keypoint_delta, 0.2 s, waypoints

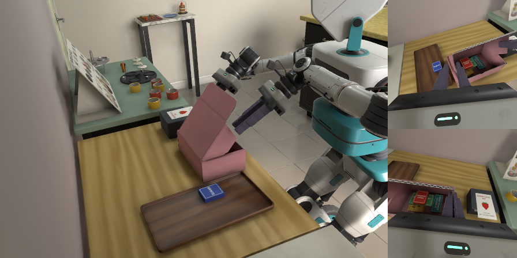R -20 523 1079, -74 60 -30, -37 0 93, 2. L 97 499 879, -78 61 -9, -12 -1 99, 24. Base. Camera 673, -4 49 87, 100 8 0

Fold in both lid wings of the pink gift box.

R498502499500503505503503496 L513492467506501528493501527 B500500500
